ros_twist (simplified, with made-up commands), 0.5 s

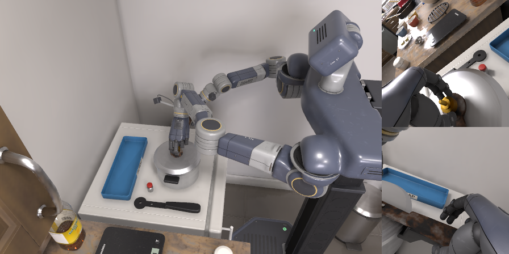R 501 -229 1005, 17 35 -92, 98 -4 17, 44, tips 15 17 124, 24 76 126, 6 77 125, -10 40 66, -21 39 60. L 513 -53 1018, 0 0 -100, -2 -100 0, 26, tips 14 -27 124, 24 -67 125, 6 -68 126, -10 -43 56, -22 -42 51. Base. Camera 312 736 1894, 13 -72 -68, -99 -15 -2

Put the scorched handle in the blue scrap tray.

right_twist: {linear: {x: 0.000, y: 0.000, z: 0.000}, angular: {x: 0.00, y: 0.00, z: 0.00}}
right_gripper: {position: 0.044}
right_thumb: {thumb_x: 0.000, thumb_y: 0.000, thumb_z: 0.000}
right_index: {index_x: 0.000, index_y: 0.000, index_z: 0.000}
right_middle: {middle_x: 0.000, middle_y: 0.000, middle_z: 0.000}
right_ring: {ring_x: 0.000, ring_y: 0.000, ring_z: 0.000}
right_little: {little_x: 0.000, little_y: 0.000, little_z: 0.000}
left_twist: {linear: {x: 0.001, y: 0.001, z: 0.000}, angular: {x: 0.00, y: 0.00, z: -1.37}}
left_gripper: {position: 0.037}
left_thumb: {thumb_x: 0.001, thumb_y: 0.009, thumb_z: 0.000}
left_index: {index_x: 0.000, index_y: -0.009, index_z: 0.000}
left_middle: {middle_x: 0.002, middle_y: -0.009, middle_z: -0.002}
left_ring: {ring_x: 0.000, ring_y: 0.006, ring_z: 0.016}
left_little: {little_x: -0.001, little_y: 0.003, little_z: 0.011}
cmd_vel: {linear: {x: 0.000, y: 0.000}, angular: {z: 0.000}}
